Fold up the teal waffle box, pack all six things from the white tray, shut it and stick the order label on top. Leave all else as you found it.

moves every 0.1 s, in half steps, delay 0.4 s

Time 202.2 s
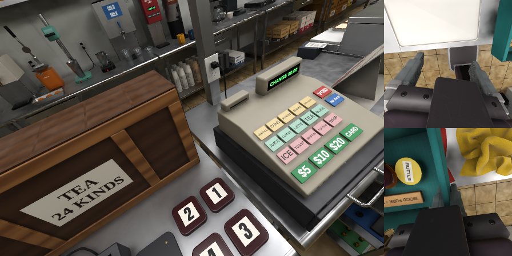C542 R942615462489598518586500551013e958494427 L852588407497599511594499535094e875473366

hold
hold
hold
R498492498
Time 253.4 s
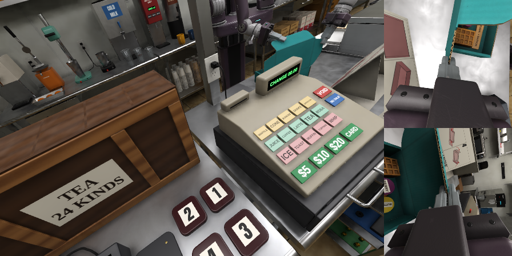C542 R605584474571524434508404474006e555505534 L656599481454587481468504595002e658511544

R500532502500500498507
R500532498
R501532494502500500503
R502530489
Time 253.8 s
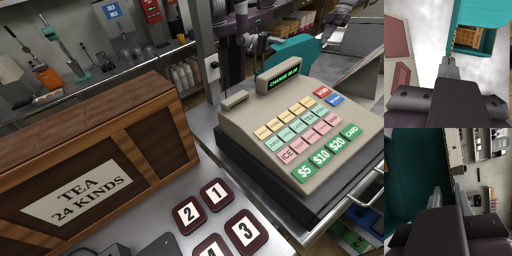C542 R604589474571512430504401487029e557515531 L656599481454587481469504595002e658511544

R502524491
R501514496
hold
hold
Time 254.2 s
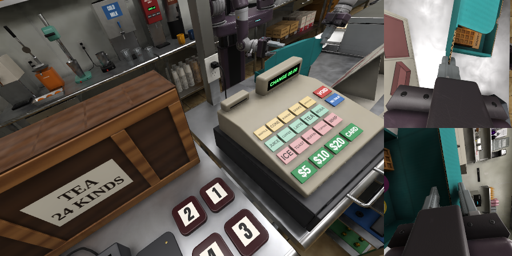C542 R604595473571511430504401488041e557522528 L656599481453587481468503595002e658511544

hold
R497482517508500501507
R492464532517500503510
R484448535521500504500
